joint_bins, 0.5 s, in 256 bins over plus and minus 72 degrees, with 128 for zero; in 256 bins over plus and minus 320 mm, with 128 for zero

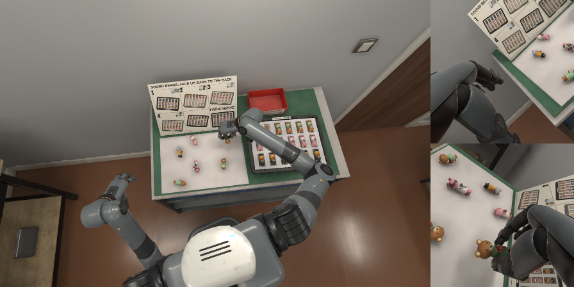R joints 16 57 -25 106 78 -60 -35, 534 -242 984, 1 0 -100, 47 88 1, 5, tips 16 32 123, 25 63 124, 6 44 64, -13 42 57. L joints -1 1 6 144 22 -109 -19, 419 249 1111, 0 -1 -100, -89 45 0, 96, tips 17 13 122, 29 -106 123, 6 -107 125, -18 -107 121. Torso joints 812. Base. Camera 129 -19 2093, 33 -13 -93, -39 -92 -1

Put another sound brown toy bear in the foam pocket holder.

114 141 150 110 153 123 100 0 128 128 128 128 128 128 128 128 128 128 128 127 128 128 128 128 128 128 128 255 128 128 128 128 128 128 128 128 128 128 128 128 128 128 128 128
